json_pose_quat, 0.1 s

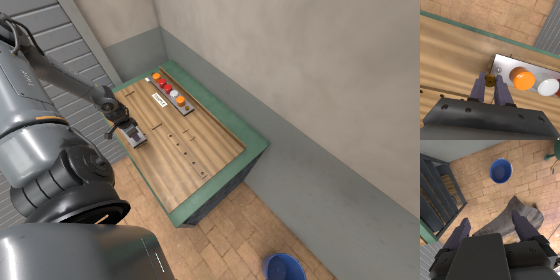R 363 -336 267, 0 0 -100, 0 -100 0, 94. L 111 622 107, 0 0 -100, -20 98 0, 23. Base. Head 55 61. Camera 197 54 831, 27 40 -87, 82 -57 0
{"right": {"position": [0.363, -0.336, 0.267], "rotation": [0.000, -1.000, 0.000, 0.000], "gripper": 0.094}, "left": {"position": [0.111, 0.622, 0.107], "rotation": [0.000, 0.101, -0.995, -0.001], "gripper": 0.023}, "base": [0.000, 0.000, 0.000], "head": [0.968, 1.065]}

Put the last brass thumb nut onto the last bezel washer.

{"right": {"position": [0.363, -0.337, 0.267]}, "left": {"position": [0.110, 0.638, 0.110], "gripper": 0.018}}
